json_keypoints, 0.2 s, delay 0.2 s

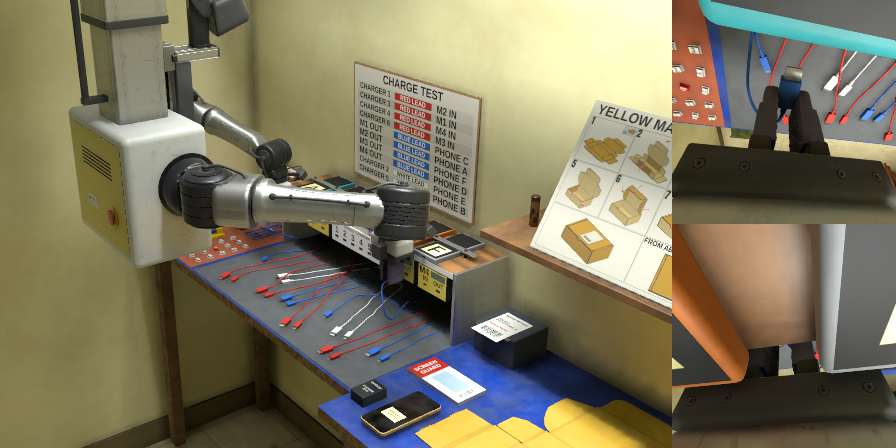R 485 -258 950, 2 0 -100, 0 -100 0, 15. L 450 193 957, 0 0 -100, 0 -100 0, 15. Camera -680 -1661 1854, 54 75 -39, 81 -58 0
{"right": {"points": [482.7, -257.5, 1070.2, 484.6, -240.3, 950.2, 484.6, -275.1, 950.3]}, "left": {"points": [450.0, 192.8, 1077.2, 449.9, 175.4, 957.2, 450.0, 210.2, 957.2]}}

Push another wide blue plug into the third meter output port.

{"right": {"points": [493.5, -257.5, 1069.9, 495.5, -247.8, 949.9, 495.5, -267.8, 950.0]}, "left": {"points": [449.9, 192.7, 1077.1, 449.8, 182.5, 957.2, 449.9, 202.8, 957.1]}}
